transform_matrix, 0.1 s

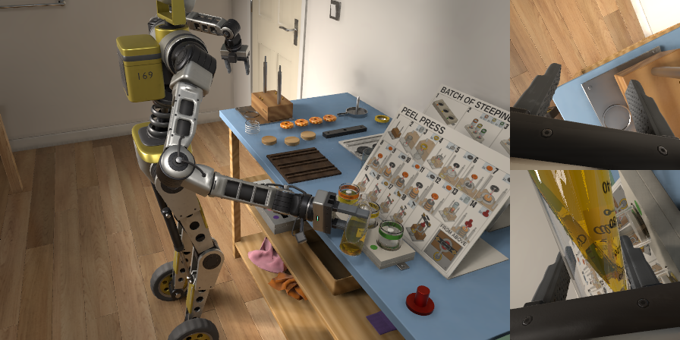R 330 -661 87, 70 -72 -2, 20 22 -95, 51. L 384 366 170, 26 32 -91, 78 -62 0, 72. Base. Camera -234 -1356 716, 33 81 -49, 93 -37 0
right matrix: -0.686 0.201 0.699 0.330 -0.664 0.220 -0.715 -0.661 -0.297 -0.955 -0.017 0.087; gripper: 0.051
left matrix: 0.566 0.784 0.256 0.384 0.715 -0.621 0.321 0.366 0.410 0.001 -0.912 0.170; gripper: 0.072
base: 0.000 0.000 0.000

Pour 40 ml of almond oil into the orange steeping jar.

right matrix: -0.687 0.201 0.699 0.330 -0.664 0.217 -0.715 -0.661 -0.295 -0.955 -0.016 0.087; gripper: 0.040
left matrix: 0.566 0.784 0.256 0.384 0.716 -0.621 0.321 0.367 0.410 0.002 -0.912 0.170
